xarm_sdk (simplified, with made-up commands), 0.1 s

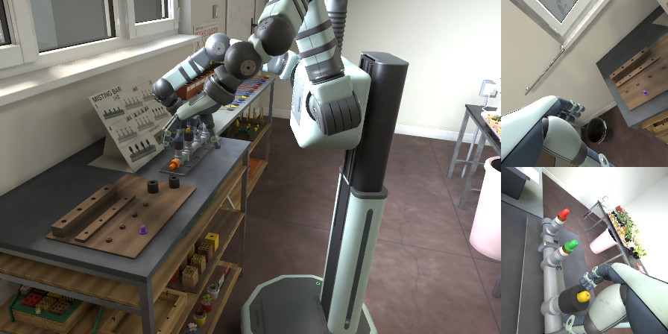R 476 -323 112, 0 0 -100, -93 -37 0, 48, tips 11 10 104, 20 71 105, 5 68 104, -9 35 50. L 408 353 344, 0 0 -100, -100 0 0, 81, tips 13 10 103, 18 -89 104, 3 -89 105, -11 -90 102. Base. Camera 348 1122 662, -7 -90 -43, -100 6 5
right.set_servo_cartesian([476.2, -323.2, 111.6, 179.8, -0.1, -68.1])
right.set_gripper_position(502)
right.move_thumb(10.9, 9.7, 103.7)
right.move_index(20.1, 71.5, 105.4)
right.move_middle(5.4, 68.5, 104.4)
right.move_ring(-8.7, 34.9, 50.0)
left.set_servo_cartesian([407.7, 352.7, 343.9, 179.9, 0.0, -90.0])
left.set_gripper_position(850)
left.move_thumb(12.6, 10.3, 103.3)
left.move_index(17.7, -89.0, 104.3)
left.move_middle(3.4, -89.5, 105.3)
left.move_ring(-10.6, -90.1, 102.1)
base.move(0.0, 0.0, 0.0)

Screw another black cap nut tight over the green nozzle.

right.set_servo_cartesian([476.0, -323.0, 113.4, 179.8, -0.1, -67.9])
right.set_gripper_position(535)
right.move_thumb(12.9, 7.7, 104.6)
right.move_index(19.9, 72.1, 105.4)
right.move_middle(5.2, 71.1, 105.4)
right.move_ring(-8.7, 33.9, 54.4)
left.set_servo_cartesian([407.6, 352.9, 344.0, 179.9, 0.0, -90.0])
base.move(-0.1, 0.2, 0.0)
